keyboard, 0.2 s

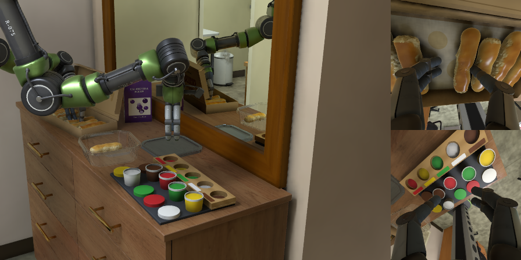R -55 490 1357, 0 100 0, 3 0 -100, 58, tips 0 -38 145, 12 37 146, -12 37 146. L -465 662 1959, 10 99 -11, 66 -15 -73, 53, tips 0 36 145, 12 -35 146, -12 -35 146. Base. Camera 1588, 1 34 94, 100 -2 0

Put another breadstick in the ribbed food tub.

L> a2 w2 k2 l1 x9 thumb 0 -3 0 index 0 3 0 middle 0 3 0
